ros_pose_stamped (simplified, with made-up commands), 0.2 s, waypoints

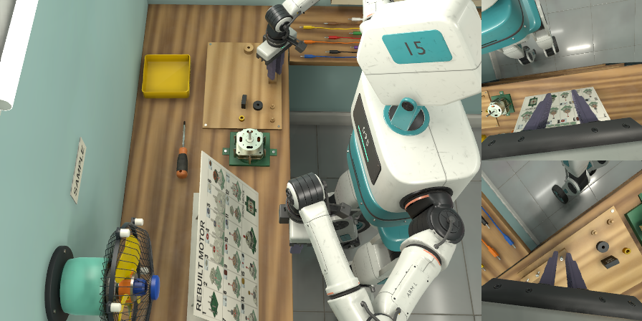R 266 -466 42, 0 0 -100, 81 59 0, 20. L 339 177 283, 0 0 -100, 16 99 0, 51. Base. Camera 526 628 1578, -6 -46 -89, -99 14 -1
right_pose: {position: {x: 0.2656, y: -0.4661, z: 0.0421}, orientation: {x: 0.453, y: 0.891, z: -0.001, w: 0.000}}
right_gripper: {position: 0.0199}
left_pose: {position: {x: 0.3388, y: 0.1765, z: 0.2832}, orientation: {x: 0.083, y: 0.997, z: -0.001, w: 0.000}}
left_gripper: {position: 0.0508}
base: {forward: 0.0000, left: 0.0000, turn_left: 0.000}

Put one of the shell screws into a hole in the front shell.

right_pose: {position: {x: 0.2664, y: -0.4654, z: 0.0396}, orientation: {x: 0.454, y: 0.891, z: -0.001, w: 0.001}}
left_pose: {position: {x: 0.3389, y: 0.1766, z: 0.2831}, orientation: {x: 0.082, y: 0.997, z: -0.001, w: 0.000}}
base: {forward: -0.0001, left: 0.0000, turn_left: 0.000}
